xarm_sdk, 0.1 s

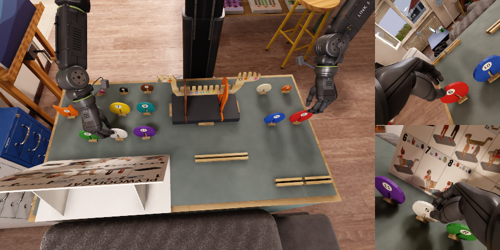R 635 -332 79, -6 29 -95, 99 10 -3, 2, tips 13 31 104, 20 46 105, 5 45 105, -8 34 54, -18 33 48. L 538 361 117, 12 1 -99, -99 -8 -12, 15, tips 13 -25 105, 20 -53 105, 6 -53 105, -8 -33 55, -18 -33 50. Base. Camera 931 -64 710, -46 0 -89, -3 100 1
right.set_servo_cartesian([634.7, -331.9, 78.9, -178.1, -17.2, 94.9])
right.set_gripper_position(16)
right.move_thumb(12.9, 31.4, 104.4)
right.move_index(20.0, 45.7, 105.5)
right.move_middle(5.2, 45.4, 105.4)
right.move_ring(-8.4, 33.7, 53.8)
right.move_little(-17.8, 33.2, 48.3)
left.set_servo_cartesian([538.5, 360.8, 117.2, -173.1, 0.1, -85.2])
left.set_gripper_position(157)
left.move_thumb(12.8, -25.2, 104.8)
left.move_index(20.2, -52.5, 105.1)
left.move_middle(5.6, -52.9, 105.4)
left.move_ring(-8.5, -33.5, 55.0)
left.move_little(-18.0, -33.0, 50.0)
base.move(0.0, 0.0, 0.0)

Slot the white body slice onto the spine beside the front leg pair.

right.set_servo_cartesian([634.4, -332.3, 88.3, -178.1, -17.2, 95.2])
right.set_gripper_position(0)
right.move_thumb(14.5, 44.5, 99.6)
right.move_index(18.4, 39.1, 103.0)
right.move_middle(5.2, 38.4, 102.4)
right.move_ring(-8.4, 33.8, 52.1)
right.move_little(-17.2, 33.1, 47.2)
left.set_servo_cartesian([538.6, 360.8, 117.6, -173.1, 0.2, -85.2])
left.set_gripper_position(163)
left.move_thumb(12.9, -25.2, 104.8)
left.move_ring(-8.6, -33.4, 54.4)
left.move_little(-17.5, -33.0, 49.2)
base.move(-0.2, 0.1, 0.0)
